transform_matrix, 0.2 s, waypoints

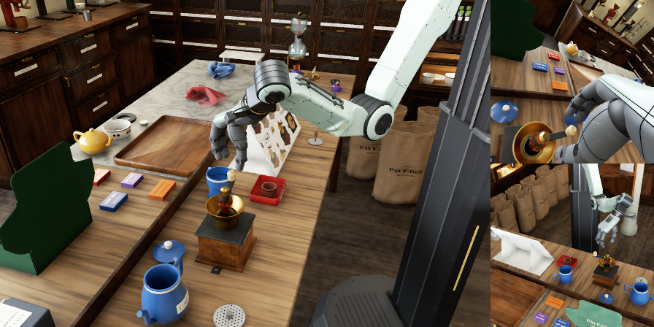R 622 118 302, 1 0 -100, 49 -87 0, 52, tips 18 21 149, 31 91 150, 8 91 150, -13 49 78. Base. Camera 697 994 817, -11 -85 -52, -99 13 0
matrix: 0.872 0.490 0.010 0.622 0.490 -0.872 0.002 0.118 0.009 0.003 -1.000 0.302; gripper: 0.052; thumb: 0.018 0.021 0.149; index: 0.031 0.091 0.150; middle: 0.008 0.091 0.150; ring: -0.013 0.049 0.078
base: 0.000 0.000 0.000

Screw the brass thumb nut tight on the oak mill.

matrix: 0.800 0.600 0.009 0.599 0.600 -0.800 0.003 0.112 0.009 0.003 -1.000 0.315; gripper: 0.060; thumb: 0.019 0.016 0.148; index: 0.031 0.096 0.150; middle: 0.008 0.096 0.149; ring: -0.013 0.049 0.079
